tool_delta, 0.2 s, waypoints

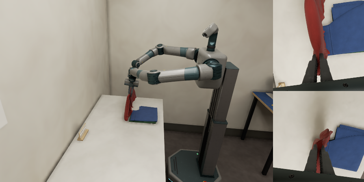R -23 805 1798, -12 99 -10, 99 11 -10, 9. L -43 802 1612, -11 99 11, 99 12 -10, 8. Base. Camera 1869, 1 42 91, 100 -3 0

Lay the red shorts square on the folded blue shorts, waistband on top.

R501521515502500500496 L498520515502500500497 B500500500
